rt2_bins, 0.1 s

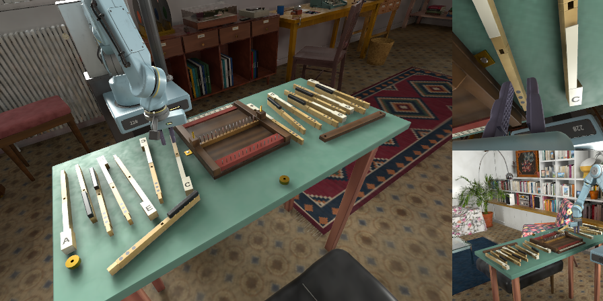R 471 -6 54, -1 0 -100, -23 -97 0, 19. Base. Camera 1092 -131 479, -68 37 -63, 53 84 -8

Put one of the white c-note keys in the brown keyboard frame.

0 129 131 125 128 128 128 196 128 128 128
